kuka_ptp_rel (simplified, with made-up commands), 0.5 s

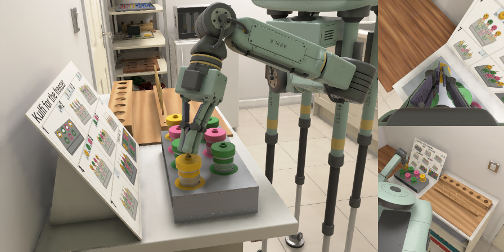R joints -62 99 66 91 102 93 135, 832 180 1008, 48 14 -87, 29 -96 0, 5. Torso joints 577. Base. Camera 1230 656 1296, -60 -71 -37, -75 66 -4

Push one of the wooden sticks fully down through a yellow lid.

PTP_REL {A1 0.06, A2 0.06, A3 0.05, A4 -0.12, A5 -0.15, A6 0.21, A7 0.08}
GRIP(20.5)
